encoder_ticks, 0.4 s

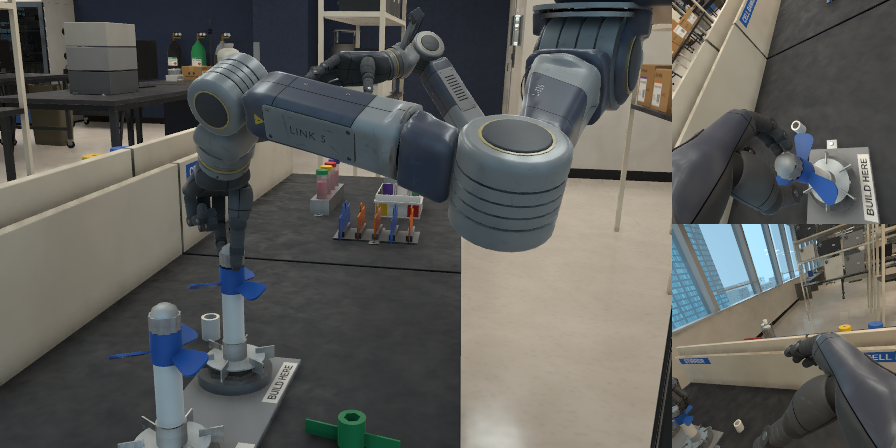R joints 9 42 6 98 62 -91 18, 535 -87 365, -2 85 -52, 94 19 27, 96, tips 15 -12 123, 21 106 124, 4 106 125, -13 107 122, -28 104 102. L joints 80 73 -78 86 97 -74 -46, 471 374 184, 0 0 -100, -69 72 1, 39, tips 15 -20 124, 24 -74 125, 7 -74 125, -10 -40 63, -22 -40 56. Torso joints 605. Base. Camera 15 1046 438, 40 -88 -26, -91 -42 1
2147,2530,2118,3158,2752,1014,2253,96,15,-12,123,21,106,124,4,106,125,-13,107,122,-28,104,102,2963,2877,1162,3027,3157,1208,1528,39,15,-20,124,24,-74,125,7,-74,125,-10,-40,63,-22,-40,56,605,0,0,2048

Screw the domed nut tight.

2147,2530,2117,3157,2751,1015,2252,96,15,-12,123,21,106,124,4,106,125,-13,107,122,-28,104,102,3032,2908,1068,3237,2830,1354,2202,39,15,-19,124,24,-74,125,7,-74,125,-10,-40,66,-22,-40,59,605,0,0,2048
